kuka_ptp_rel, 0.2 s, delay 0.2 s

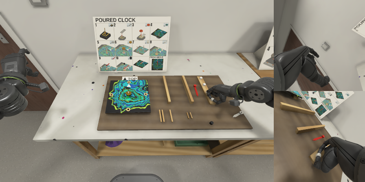R joints 109 86 -127 113 77 -36 10, 468 -368 25, 0 0 -100, 93 35 0, 3, tips 15 27 90, 16 49 92, 5 37 53, -8 34 49, -18 33 44. L joints 112 95 -123 135 -15 -61 99, 506 405 216, 77 28 -57, -54 -19 -82, 45, tips 13 0 102, 13 -79 103, 5 -37 62, -8 -34 55, -18 -33 51. Torso joints 681. Base. Head 0 50. Camera 130 0 497, 64 0 -77, 0 -100 0

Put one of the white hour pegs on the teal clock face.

R: PTP_REL {A1 -0.39, A2 -2.31, A3 1.34, A4 5.70, A5 -6.50, A6 -2.11, A7 10.90}
R: GRIP(0.5)
R: SET_thumb({thumb_x 0.0, thumb_y -3.2, thumb_z 2.0})
R: SET_index({index_x 0.0, index_y 2.7, index_z 2.0})
R: SET_middle({middle_x 0.0, middle_y -0.1, middle_z 1.1})
R: SET_little({little_x -0.3, little_y 0.9, little_z 0.0})
L: PTP_REL {A1 -0.01, A2 -0.08, A3 -0.02, A4 -0.11, A5 0.00, A6 0.03, A7 0.06}
L: GRIP(44.8)
